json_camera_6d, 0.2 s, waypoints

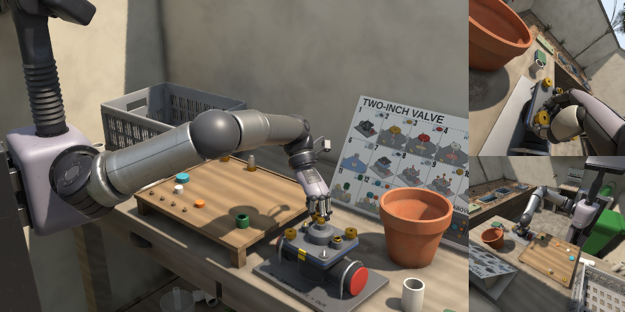R 186 136 1231, 4 90 43, 35 39 -85, 18, tips 11 23 104, 20 54 105, 4 54 105, -8 33 51. Base. Camera 768, -4 -91 -42
{"arm": {"position": [0.186, 0.136, 1.231], "rotation": [0.935, -0.184, 0.302, 0.352, 0.387, -0.852], "gripper": 0.018, "thumb": [0.011, 0.023, 0.104], "index": [0.020, 0.054, 0.105], "middle": [0.004, 0.054, 0.105], "ring": [-0.008, 0.033, 0.051]}, "base": [0.000, 0.000, 0.000]}

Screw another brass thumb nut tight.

{"arm": {"position": [0.186, 0.136, 1.231], "rotation": [0.996, 0.000, -0.094, -0.085, 0.421, -0.903], "gripper": 0.003, "thumb": [0.012, 0.028, 0.103], "index": [0.020, 0.052, 0.104], "middle": [0.004, 0.052, 0.104], "ring": [-0.008, 0.033, 0.050]}, "base": [0.001, 0.000, 0.000]}
